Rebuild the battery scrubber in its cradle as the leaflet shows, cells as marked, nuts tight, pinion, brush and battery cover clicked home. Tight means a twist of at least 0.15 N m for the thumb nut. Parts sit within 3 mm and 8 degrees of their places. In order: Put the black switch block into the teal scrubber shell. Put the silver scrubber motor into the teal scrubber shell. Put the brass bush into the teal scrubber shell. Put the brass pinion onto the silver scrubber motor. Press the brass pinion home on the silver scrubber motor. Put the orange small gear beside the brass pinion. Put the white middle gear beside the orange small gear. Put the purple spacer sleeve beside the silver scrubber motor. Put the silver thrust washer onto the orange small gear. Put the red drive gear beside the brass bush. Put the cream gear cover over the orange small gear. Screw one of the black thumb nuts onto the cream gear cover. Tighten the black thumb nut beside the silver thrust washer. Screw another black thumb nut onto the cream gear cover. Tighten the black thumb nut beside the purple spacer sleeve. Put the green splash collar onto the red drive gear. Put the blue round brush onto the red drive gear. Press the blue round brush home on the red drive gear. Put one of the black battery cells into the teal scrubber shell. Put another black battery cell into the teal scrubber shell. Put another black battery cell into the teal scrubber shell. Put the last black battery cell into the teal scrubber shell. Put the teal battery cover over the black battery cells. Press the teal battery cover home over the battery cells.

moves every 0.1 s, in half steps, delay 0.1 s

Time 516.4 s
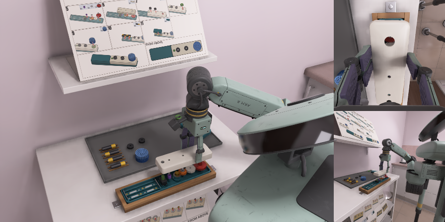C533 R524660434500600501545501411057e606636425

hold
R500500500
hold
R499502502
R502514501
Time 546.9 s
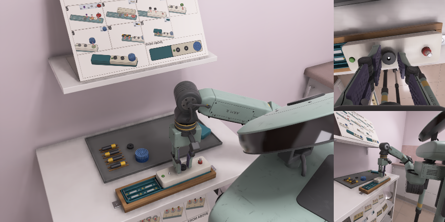C533 R517669430500600500590500543028e601640432

R500500500500376500500e493518515
R500500500500376500500e484538531
R500500500500402500500e486526522
R500500500500450500500
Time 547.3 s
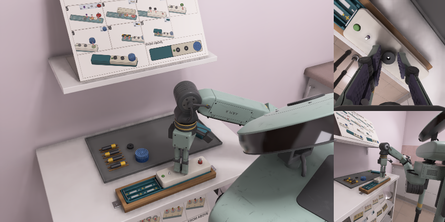C533 R516669430500600500524500597028e600644435

hold
hold
hold
R500500500500500500487
hold
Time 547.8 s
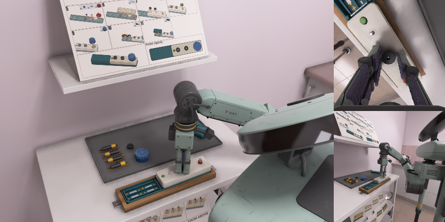C533 R517669430500600500512500599028e599645436

hold
hold
hold
hold
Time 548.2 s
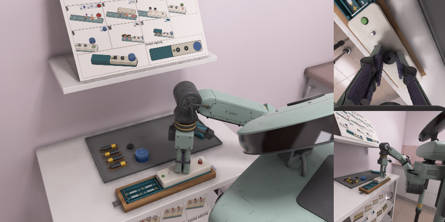C533 R516669430500600500511500599022e599645436

hold
R500500503501500498490
R500500503501528498500e510476482
R502500501500574500500
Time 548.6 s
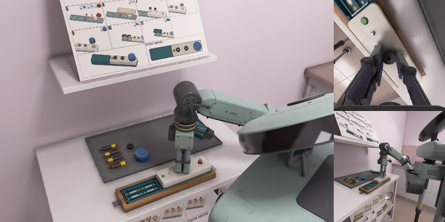C533 R516669430500600500511500599022e599645436

R502500501500612500500e525444450
R502500501501626498500e515460465
R502500501500628500500e503486487
R502500501500626500500e500500500
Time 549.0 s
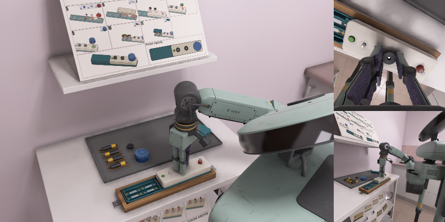C533 R516669430500600500570500572022e603636429

R502500501500626500500e499502502
R500500500500624500500e499500502
R500500500500626500500e498498499
R500500500500626500500e500500500
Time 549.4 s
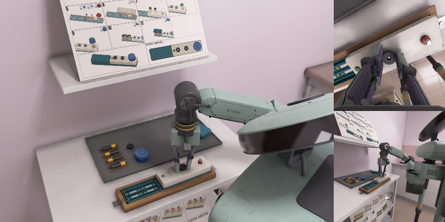C533 R517669430500600500600500490022e603636429

R499500502500626500500e500500500
R499500502500626500500e499500502
R499500502500626500500e500500500
R499500502502624501500e500502500
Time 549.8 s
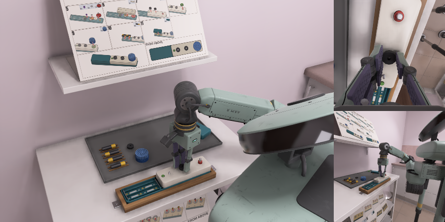C533 R517669430500600500554500416022e602636429

R499500502502626501500e501500498
R499500502502626501500e502502501
R499500502502626501500e500504503
R500500503502628501500e500502500
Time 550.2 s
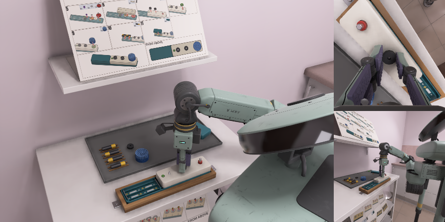C533 R516669430500600500470500405022e602636429

R500500503502626501500e500502500
R500500503500624500500e501500498
R500500503500624500500e500500500
R500500503502626501500e501500498
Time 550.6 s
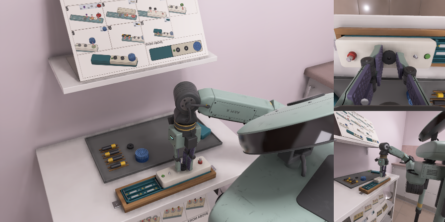C533 R516669430500600500407500464022e602636429

R500500503502624501500e502504501
R500500503502626501500e500502500
R500500503500628500500e500500500
R500500503500624500500e500500500
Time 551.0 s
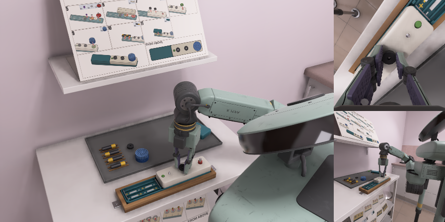C533 R516669430500600500414500550022e602636429

R500500503502600501500e499508504
R500500503502550501500
R500500503500514500500
hold
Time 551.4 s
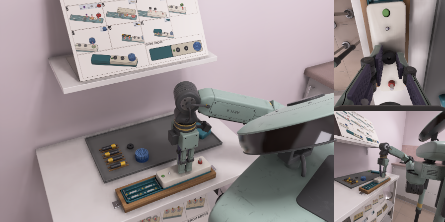C533 R516669430500600500463500593022e602637429

hold
R500500503502500501510
R500500503502500501506
R502500501
